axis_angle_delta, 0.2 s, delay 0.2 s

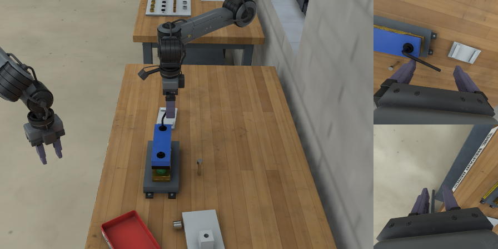R 360 -280 144, 0 0 -100, -45 89 0, 36. L 174 95 160, 0 0 -100, -99 11 0, 94. Base. Camera 1294 -39 963, -78 13 -62, 15 99 2

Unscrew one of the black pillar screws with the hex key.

right position: 0.0 0.0 0.0
left position: 0.8 -4.9 0.0; rotation: -0.02 0.00 -1.00 11.7
base: 0.0 0.0 0.0
